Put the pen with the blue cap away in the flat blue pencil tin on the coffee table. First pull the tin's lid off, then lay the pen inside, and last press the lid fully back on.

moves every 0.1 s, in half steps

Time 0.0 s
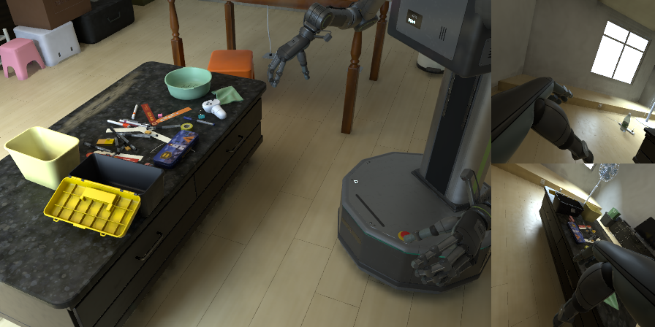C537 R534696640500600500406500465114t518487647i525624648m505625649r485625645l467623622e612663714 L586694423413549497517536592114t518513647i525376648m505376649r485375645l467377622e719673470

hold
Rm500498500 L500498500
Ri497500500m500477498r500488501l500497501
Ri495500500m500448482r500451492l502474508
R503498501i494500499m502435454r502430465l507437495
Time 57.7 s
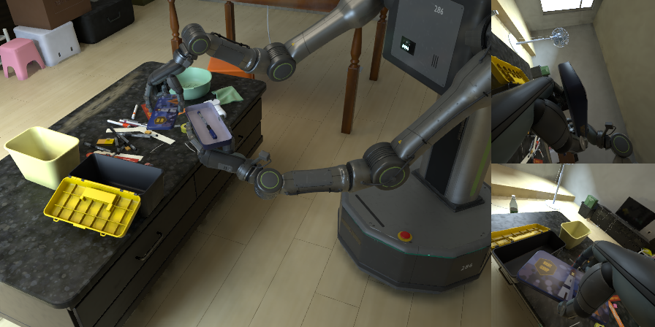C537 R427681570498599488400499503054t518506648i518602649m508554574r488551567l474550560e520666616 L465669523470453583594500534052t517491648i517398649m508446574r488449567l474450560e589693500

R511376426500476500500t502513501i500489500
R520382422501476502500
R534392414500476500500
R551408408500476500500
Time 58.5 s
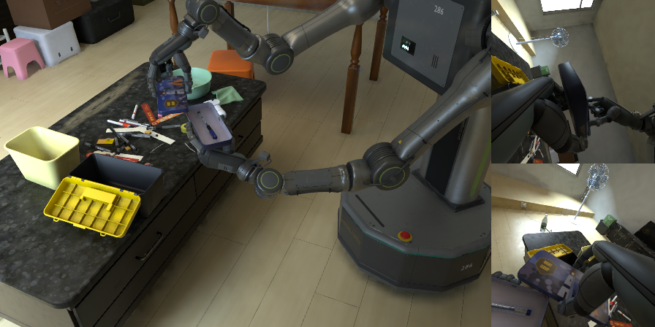C537 R440654544501599488402498479054t519506649i517602649m508554574r488551567l474550560e518652598 L465669523470453583594500534052t517491648i517398649m508446574r488449567l474450560e589693500

R604486405500482500500
R604490405500482500500
R600492411502484499500
R591496419502484499500
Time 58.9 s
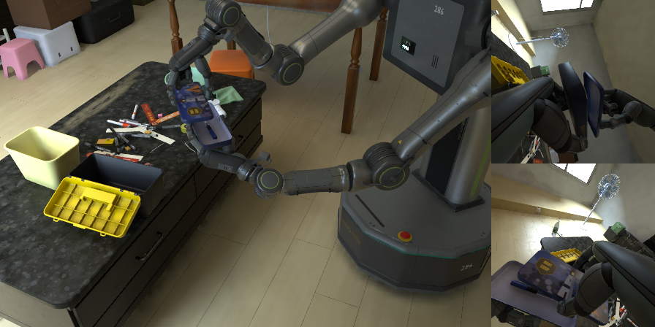C537 R458652527501599488405497468054t519506648i517602649m508554574r488551567l474550560e525657586 L465669523470453583594500534052t517491648i517398649m508446574r488449567l474450560e589693500

R570508439502488499500
R545524461500492500500t499512500i501488500
R522530482
R509524495
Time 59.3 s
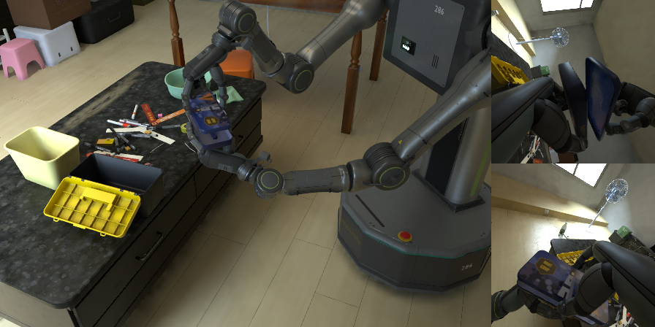C537 R467655519502599489407498464054t518506648i518602649m508554574r488551567l474550560e532660579 L465669523470453583594500534052t517491648i517398649m508446574r488449567l474450560e589693500

hold
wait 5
R501498502
hold
hold
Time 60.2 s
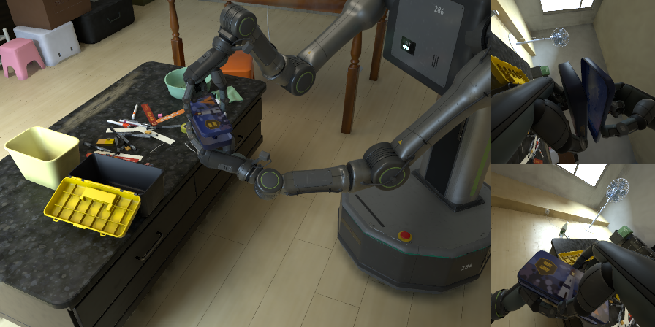C537 R467656519502599489407498463054t518506648i518602649m508554574r488551567l474550560e532661580 L465669523470453583594500534052t517491648i517398649m508446574r488449567l474450560e589693500

R500502500501502497500
R498506501502502495500
R498512501502502495500
R500516500
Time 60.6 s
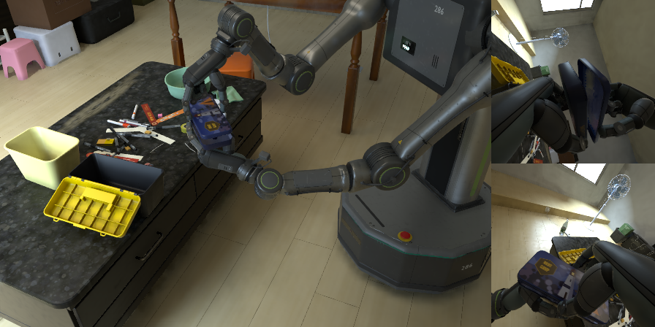C537 R466658519504599490407500464054t518506648i518602649m508554574r488551567l474550560e532661580 L465669523470453583594500534052t517491648i517398649m508446574r488449567l474450560e589693500

R503516501
R503516501
R503514501
R501514502
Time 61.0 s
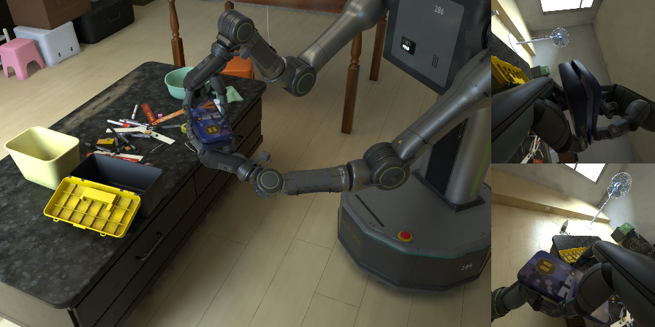C537 R467661519505599490407501464054t518506648i518602649m508554574r488551567l474550560e533663580 L465669523470453583594500534052t517491648i517398649m508446574r488449567l474450560e589693500

R501510502
R501508502
hold
R503502501
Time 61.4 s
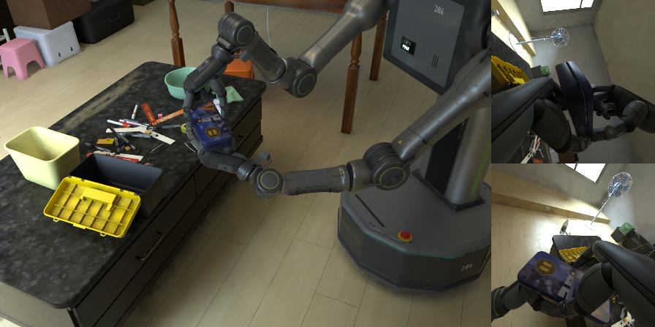C537 R466662519504599490407500464054t518506648i518602649m508554574r488551567l474550560e534664580 L465670523470453583594500534052t517491648i517398649m508446574r488449567l474450560e589693500

hold
hold
R503500501t501519499i502480499m500500501r500500501l501499501
R503504501t502531497i503469496
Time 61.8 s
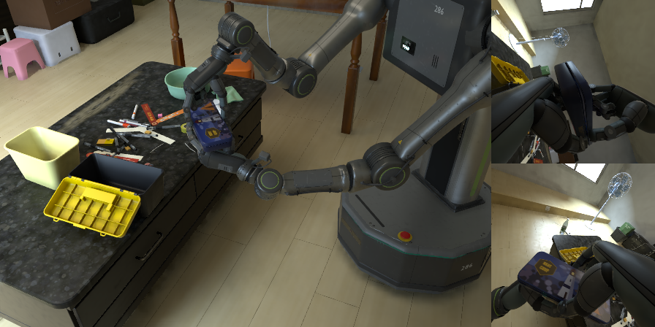C537 R467662519504599490407500464053t518507648i518602649m508554575r488551567l474550561e534664580 L465670523470453583594500534052t517491648i517398649m508446574r488449567l474450560e589693500

R503510501t502533496i503467495
R501518502t501532496r500500499 L503496501500500500500
R501522502
R501526502t501533496m500500499
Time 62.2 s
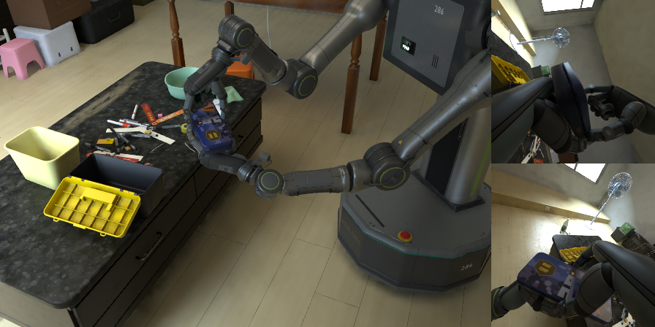C537 R466664519504599489407500464053t518507648i519601649m508554575r488551567l474549561e534665580 L465670523469453583594500534051t514491648i516398649m508446574r488449567l474450560e590693500

R502526504l500501499
R504528503
R504526503
R504526503
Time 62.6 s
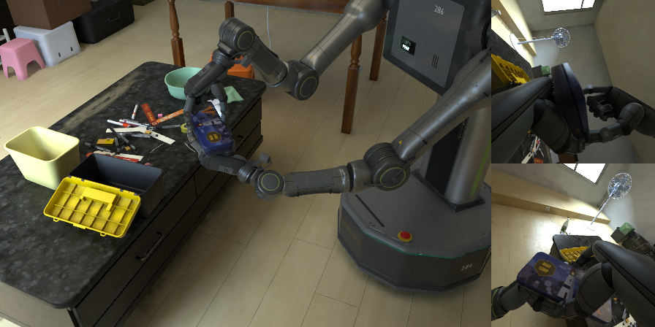C537 R466666519504599489407499464053t518506648i519600649m508554574r488551567l474550560e535666580 L465671522469453583594499534051t512491648i515398649m508446574r488449567l474450560e590693500

hold
R502522504
hold
R502518504
R502510504
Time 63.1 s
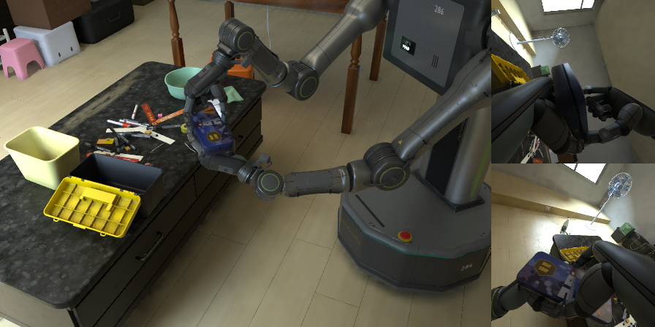C537 R466666519504599489407499464053t518506648i519600649m508554574r488551567l474550560e535666580 L465671522470452582594500534051t510491647i515398649m508446574r488449567l474450560e590693500

R504502503
R504494503
R503488501
R503484501
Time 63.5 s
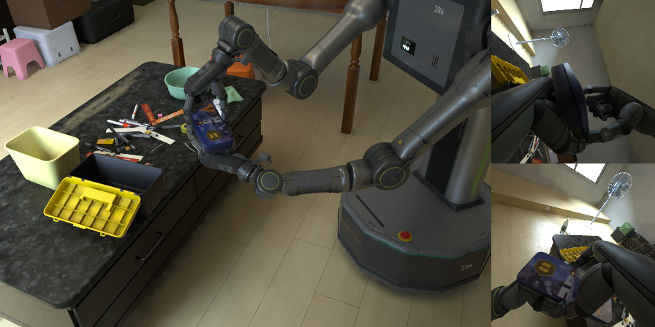C537 R467664519504599489407500464053t518506648i519600649m508554574r488551567l474550560e535665580 L465669523470452583594500534052t513492648i516398649m508446574r488449567l474450560e589693500

R503484501502500499500
R503484501
R501484502
Lt502467496i503532496
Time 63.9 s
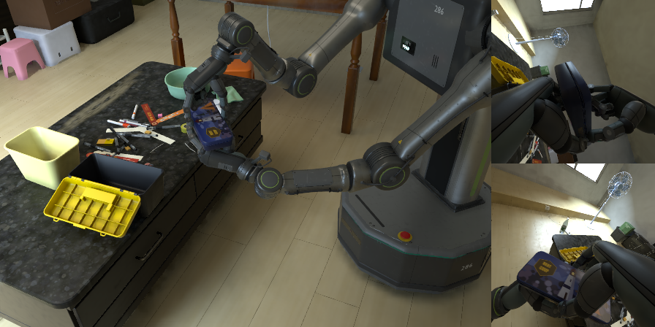C537 R467662519505599490407501464053t517506648i519601649m508554574r488551567l474550560e534664580 L465669523470453583594500534052t516492648i517398649m508446574r488449567l474450560e589693500

R502488499
hold
hold
hold
L503498501500500500500t500467496
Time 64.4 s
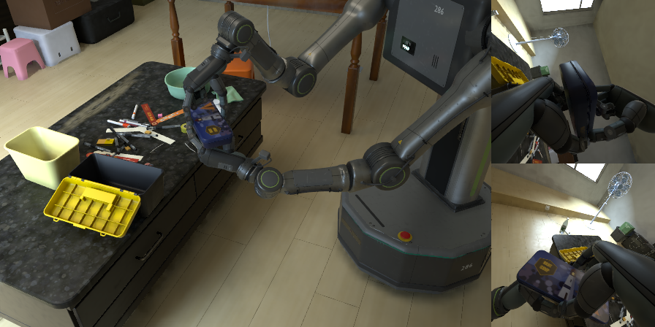C537 R466662519505599490407501464053t517506648i518601649m508554574r488551567l474550560e533663580 L465669523470453583594500534052t516492648i518398649m508446574r488449567l474450560e589693500

hold
R503494501 L503498501
hold
hold
L503498501
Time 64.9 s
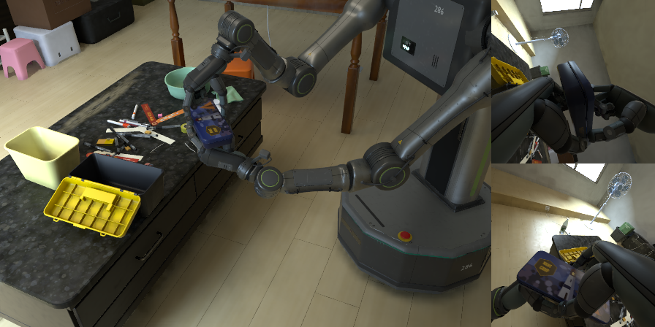C537 R467661519504599490407500464053t517506648i518601649m508554574r488551567l474550560e533663580 L465668523470453583594501535052t516492648i518398649m508446574r488449567l474450560e590693500

Rt503534497 Lt499467496i503533496
hold
L503498501
hold
Rt503530498i502472497 Lt500482499i502519499
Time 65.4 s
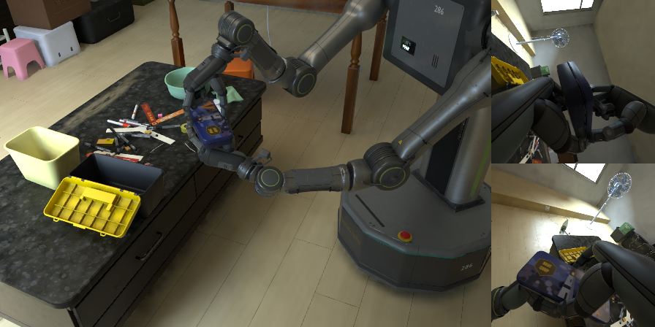C537 R467661519504599490407500464053t517506648i518601649m508554574r488551567l474550560e533663580 L465668523470453583594500535052t514492648i518398649m508446574r488449567l474450560e590693500

Rt503528498i501475497 Lt500498500i500502500
Rt503526499i501476498 Lt500501500i500499500
Rt502524499i501478498
Rt502523499 Lt499500500i500499500
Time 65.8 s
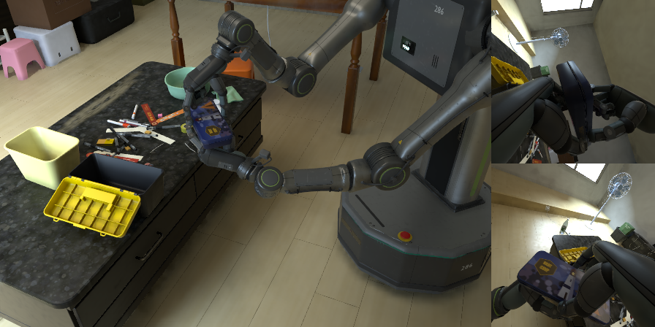C537 R467661519504599490407501464053t518506648i518601649m508554574r488551567l474550560e533663580 L465668523470453583594500534055t515494648i518396649m508446574r488449567l474450560e590693500

Rt502522499i502479499 Lt500501500
Lt500504500i500496500
Rt501521499i502480499 Lt502508500i500492500m500501506r500503503l501502504
Lt502509500i500489500m500503509r501504505l500502504
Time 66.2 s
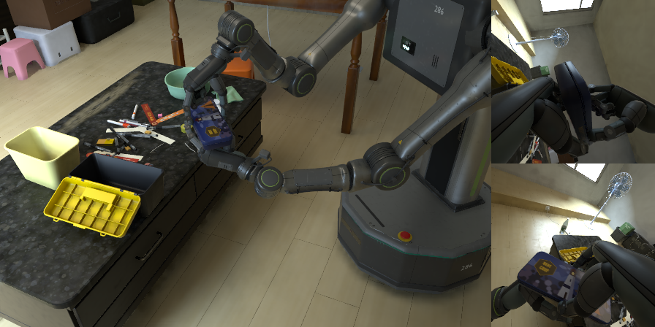C537 R467661519504599490407501464053t518506648i518602649m508554574r488551567l474550560e533663580 L465668523470453583594500534063t516500648i518390649m508447577r488451568l474451562e590693500

Lt502509500i500489500m500502509r500501506l501503507
Lt501508500i500492500m500500507r500501504l501501503
Lt501505500m500500505
Lr500500502l500500502
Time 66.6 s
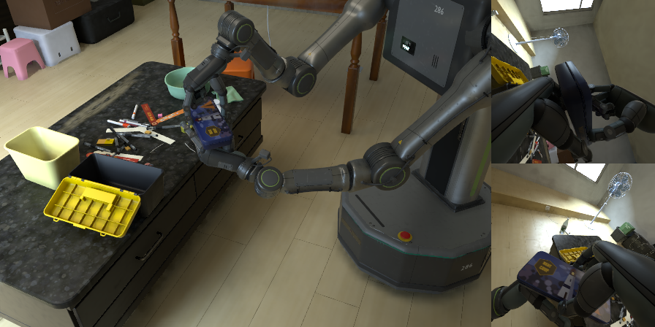C537 R467661519505599490407501464053t518506648i518602649m508554574r488551567l474550560e533663580 L465668523470453583594500534077t517509648i518381649m508448587r488452573l474453566e590693500

Lm500500502r500500502l500500502
Lr500500502
Lr500500502l501500502
L504508495r500500503
L508528485l501500502
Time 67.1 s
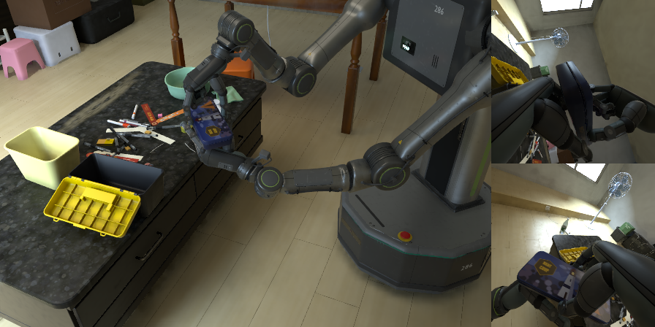C537 R467661519505599490407501464053t518506648i518602649m508554574r488551567l474550560e533663580 L465669522470453583594500534076t518509648i518381649m508448588r488452577l475453570e590693500

L514550470r500500502
L520566451499500498500
R496498509500502500500 L527564434
R488500529500506500500 L534550414
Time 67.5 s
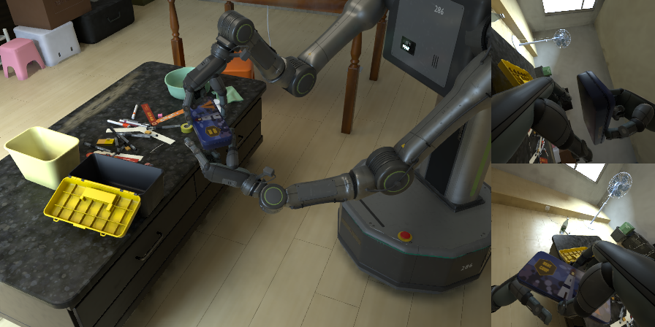C537 R466661519504599490406501465053t518506648i518602649m508554574r488551567l474550560e533663580 L468678515470453583594500534076t518509648i518381649m508448588r488452578l475453571e591694496

R474504554500510500500t500520499 L539534403
R464508578500514500500 L539520403
R454514594500516500500 L534512414
R447526606500520500500 L527506432
